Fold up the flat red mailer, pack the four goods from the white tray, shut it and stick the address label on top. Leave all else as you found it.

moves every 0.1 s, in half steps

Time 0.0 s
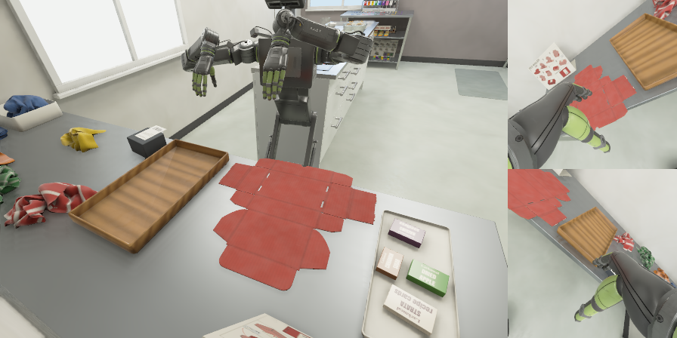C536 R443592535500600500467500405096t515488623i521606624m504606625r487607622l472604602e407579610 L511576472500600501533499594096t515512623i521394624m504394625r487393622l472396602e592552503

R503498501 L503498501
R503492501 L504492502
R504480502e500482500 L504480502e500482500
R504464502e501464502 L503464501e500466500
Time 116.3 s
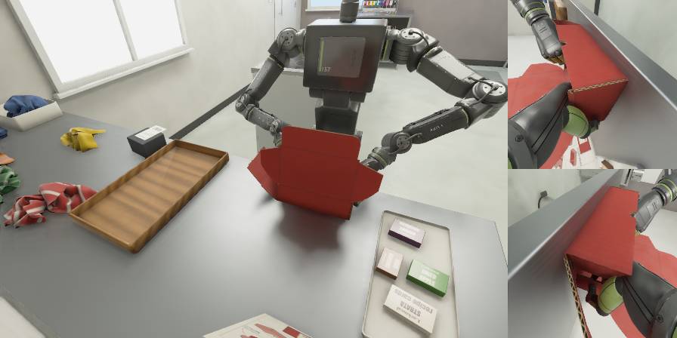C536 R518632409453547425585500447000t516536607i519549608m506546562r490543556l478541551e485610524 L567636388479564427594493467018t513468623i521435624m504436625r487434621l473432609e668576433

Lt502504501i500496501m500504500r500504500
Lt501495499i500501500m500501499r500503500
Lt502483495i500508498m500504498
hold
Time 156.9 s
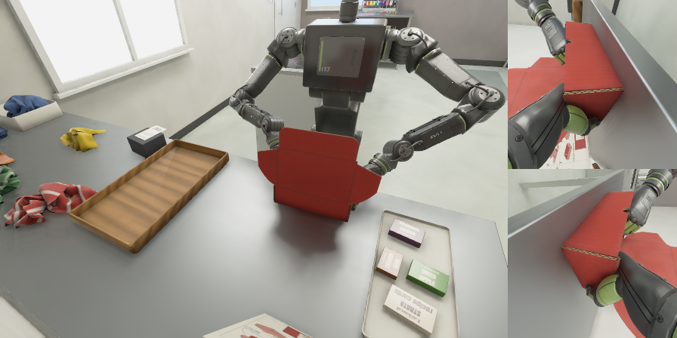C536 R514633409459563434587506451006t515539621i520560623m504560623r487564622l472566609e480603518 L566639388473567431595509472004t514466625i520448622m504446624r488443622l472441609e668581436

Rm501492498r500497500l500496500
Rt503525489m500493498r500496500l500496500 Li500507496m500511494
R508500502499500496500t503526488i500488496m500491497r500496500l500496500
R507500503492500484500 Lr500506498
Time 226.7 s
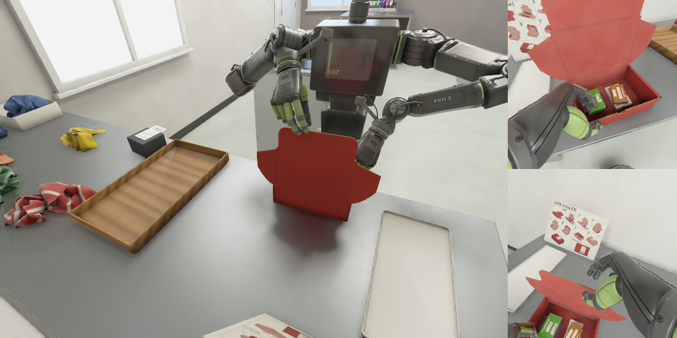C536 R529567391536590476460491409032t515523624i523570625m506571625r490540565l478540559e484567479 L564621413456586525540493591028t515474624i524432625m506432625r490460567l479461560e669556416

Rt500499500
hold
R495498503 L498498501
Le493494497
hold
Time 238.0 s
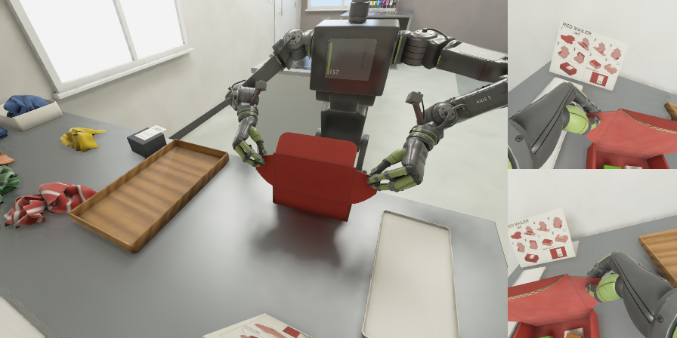C536 R501596398556561444429500429000t515540624i524552625m506554625r490540562l479539556e477595513 L568598368421562501502500600000t515465625i524450625m506449624r490460565l479461559e677556420

Rr500500497l500500498 Li498507496r500500497
R504498507500508500500r500500497l500500498 L501500509500494500500r500500497l501500497
R513496515501524502500 L503498522500478500500t502480492m500505497e494514499
R521492524501534502500t503518493r500501497l500501498 L501496533500466500500r500500497
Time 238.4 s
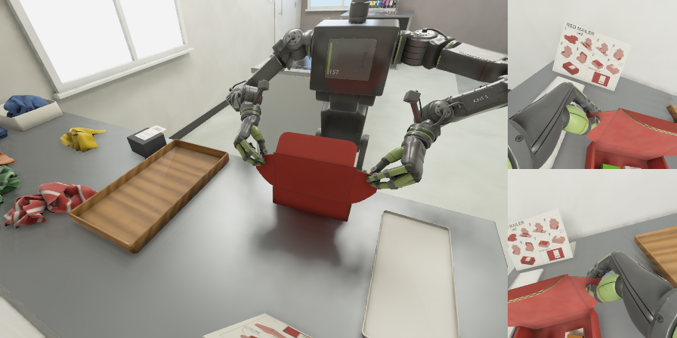C536 R502596399551562440424500435000t514540624i524552625m505554625r490540559l479540554e478597513 L569598370422562496494500600000t515464624i524451625m506450624r490460562l479461555e677557420

R528492524498538501500 L497494536498462501500r500500497l500500498
R534492518497538499500e535528474 L490494536498462501500
R539492515499536498500i497492496m500488494r499501499l500501499 L484492537498462501500t504480493i498506497r500499497l500500498
R545492513500536500500 L478494542498462501500
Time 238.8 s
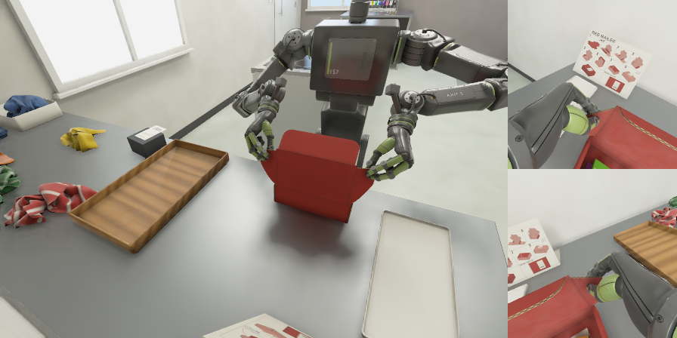C536 R506595404532562428408500460000t513541623i524552625m506556626r490541557l479541552e485603509 L569598376426562473466500594000t514463624i524450625m507450623r490460559l479461553e671562418

R555496513498536501500t506515494i498491496m500487493r500501499l500501499 L472496548499464503500i498508496m499505498l500499499
R559498516496534501500 L472500551498466504500
R561504519493530500500i498488496r500502499 L473506557495472503500t500480492i497511495m499502499r499499499l500499499e418554493
R556510525487524502500i497488496m498491496 L478514561490478507500e433568504
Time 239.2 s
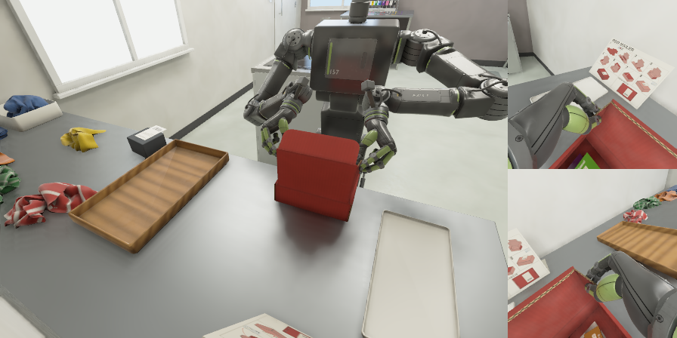C536 R514596407510560421401499487000t517540624i525556626m507553624r490542556l478542551e497609500 L565598384436560452441502581000t518464624i525448626m506451623r490459557l479460552e655570414

R552520530482512505500 L487522559485488513500e457570515
R547528533477502506500 L495532557480496513500i496513495r500498499l500499499e482574524
R541536535476496507500t499517493i497484494m500490495 L501538555480502513500i496513494m500506497e500572529
R535542534474492508500 L502544549478508515500e511566534
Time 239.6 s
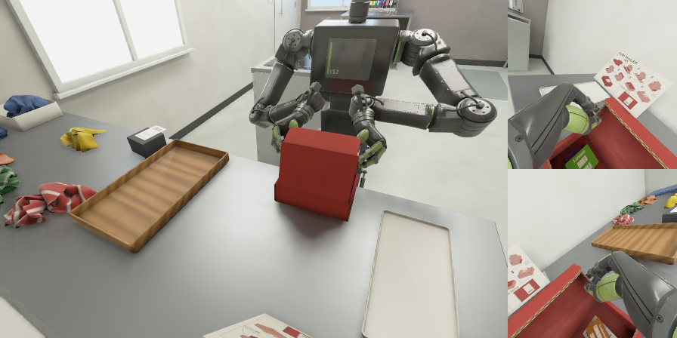C536 R520600415499546411400492497001t518541623i525560627m505555626r490543556l478542551e501616508 L567602394436546438433507574001t518463624i524445627m506449624r490457556l478459551e650585419

R530550530476490507500 L504550541477508513500e520564537
R527554525477490506500 L503554537479508512500e521562541
R525558522477490506500 L501556530480508513500e520558544
R520560518477490508500 L501558526478508515500e522560550
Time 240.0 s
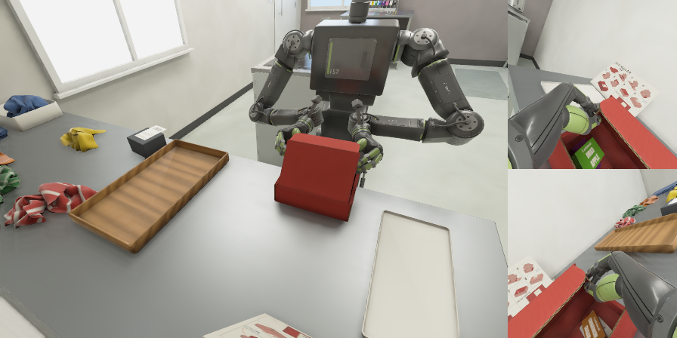C536 R523609422498527404401486498002t518541623i526560627m507556626r490543556l478542551e500619522 L570612401432527432433514573001t518463624i523445627m507449624r490457556l478458551e655598428

R516562516477492508500 L499556520478508515500e526574574
R512550514483492504500 L501544516485506510500e531572585
R506526508 L506520508e528540556
R501506504t500510497i498491498m499493497 L505500504499504498500t501489496i499507498m499504498e519510521
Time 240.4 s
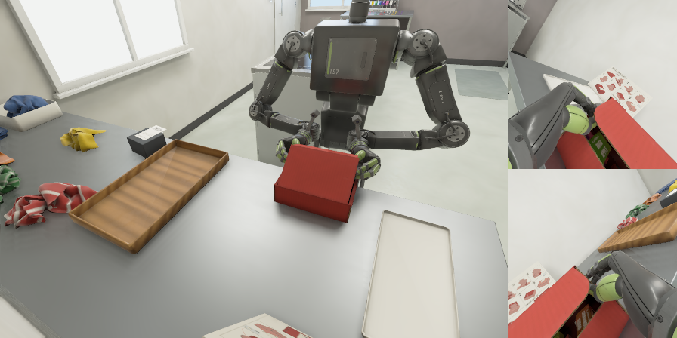C536 R523617425499513401402481499001t517541624i526558627m507556626r490543556l478542551e500620529 L572620404429514431433518572000t516463624i523446627m507449624r490457556l478458551e661611442

R502502503504496499500t501501500i499500500m500499500 Lt501499500i500499500m500501500e509500503
Rt501498500i500503500m500502500 L498496504502504499500t501502500i500497501m500498500
Rt500497500i500505500m500505500 Lt501504500i499492501m501495500
R503502501t499490500i501512500m500511499r500499502l500499501 Lt500509500i500488500m500488500r500501502l500501501
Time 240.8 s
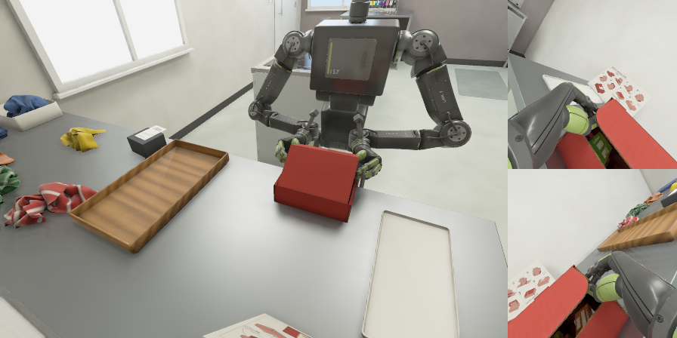C536 R523617425500515401402482498006t518539624i526562627m507558626r490543556l478542551e499619529 L572620404429515432434518573005t517465624i523443627m507448624r490457556l478458551e662611443

Rt498490500i500510499m500511499r500498504l501498503 L498498501t499510500i500485498m500487501r500503503l500501503
Rt498492500i498504498m500507499r500497505l501498506 Lt498505500i500488495m500489501r500502506l501502506
Ri498498498m499501500r500499506l500500504 Li501493496m500495501r500501504
Rt499498500i498496499l500499503 Li501501499r500500503l500501503
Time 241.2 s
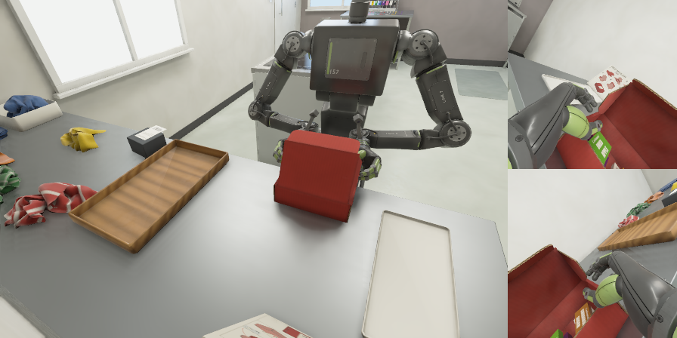C536 R523618425500515401402482497024t516529624i525569626m507567625r490540561l479540556e499619529 L572620404428515432434518573027t516473624i523429624m507434625r490459561l479461556e662611442

Ri499497500r500500503l500500502 Li501504501r500500502l500500502
Rr500500502 Li500505502r500500502
Rr500500502l500500502 Li500503501r500500502l501500502
R498496511501498502500t499497501i500501500m500502500r500500502 L509496506499502498500t500502500i500500501m499498500r500500502
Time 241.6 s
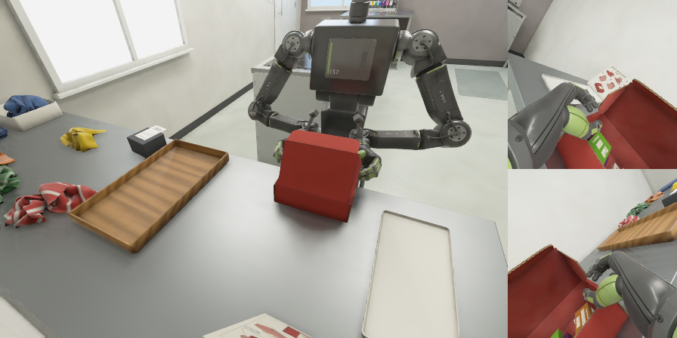C536 R523618425500515401402482497023t516528624i524566626m506566625r490541564l478540558e499619529 L572620404428515432434518573024t515473624i524433625m507434625r490459564l478461558e662611442

R493492529502494503500 L526492516499506498500i500499500r500500502l500500502e536498517
R490488543504490502500t500496500i500504500m500504500l501500501 L538488525499508496500t500503500i500497500m500496500r500500502l500500501e555494523
R489486548502490503500i500503500 L542486527499510496500i500497500e558484514
R486486536508488504500t500498500i500503500m500503500 L536486514502512492500t500501500i500498500m500499500
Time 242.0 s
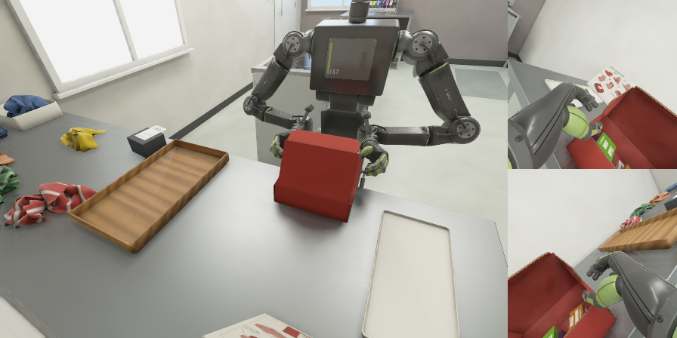C536 R522616433506517402403480490030t515525624i524569626m506569625r490541566l479539559e492615537 L579618408425517436439520577030t515475624i524431626m506431625r490460566l478461559e672609446

R478482510518484505500 L522484490507516481500
R470476491526482506500t500498500i500502500 L513480472510518476500t500499500i500501500m500501500
R468476485530482509500i500501500 L510478469513518472500
R468476485530480509500t500498500i500501500m500501500 L510478472514520471500t500497500i500502500m500501500
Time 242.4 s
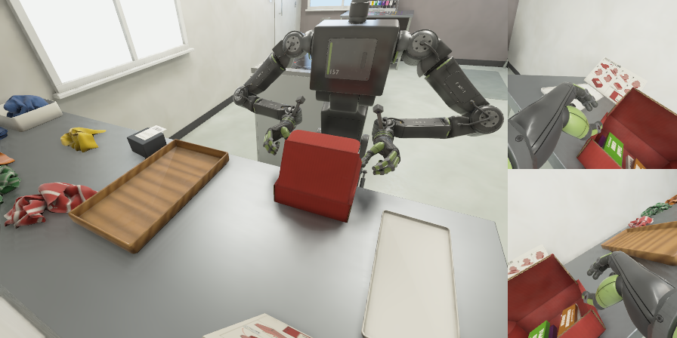C536 R517612433518535408406478474034t515523624i524571626m506571626r490541566l479539559e481604539 L583615404422535448453523585029t515475624i524431626m506431625r490460566l478461559e682598441

R469476487530480509500 L511478473513520472500t500499500
R471476489530480509500i500501500m500502500e450428490 L511478473513518472500t500498500i500502500m500501500
R472476487530480509500t500499500i500501500e453426488 L510480472514518471500t499500500i500501500m500501500
R472476487530480509500t500498500i500502500m500502500 L508480473514520471500t500498500i500502500
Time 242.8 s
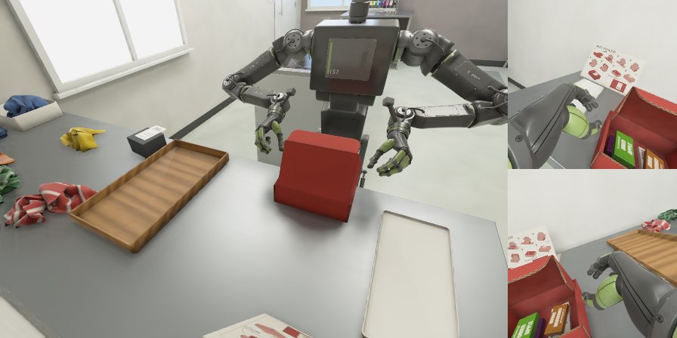C536 R511608431528556422413479454036t515521625i524572626m506573626r490541566l479539559e470589537 L585612398425556464471521593026t515473624i524433626m506432625r490460566l478461559e689584436

R474474486530480509500 L510480472513520472500t500494499i500504499m500503499r500500498l500500499
R478470486529480507500t500498500i500502500m500502500 L508482473513520472500t500498500i500502500m500501500r500501500l501500500
R484464484529478507500m500501500 L505484472512520475500t500494499i500504499m500503499r500500499l501500499
R494456480526476506500t500498500i500502500m500502500 L501486473513524479500t500501500i500500501m500500501r500500501l500500501
